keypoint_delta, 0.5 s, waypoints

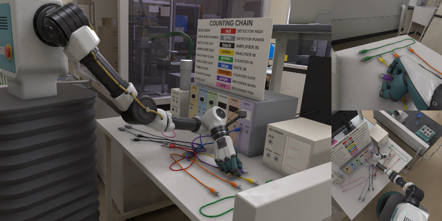R 277 465 881, 51 85 -16, -30 0 -95, 15, tips 17 26 106, 17 68 108, 6 43 74, -10 40 65, -21 39 59. Base. Camera 1266, 1 27 96, 100 -3 0

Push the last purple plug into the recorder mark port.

R499505500496501490503501510t501506500i501489500m500500500r500500500l500500500 B500499500
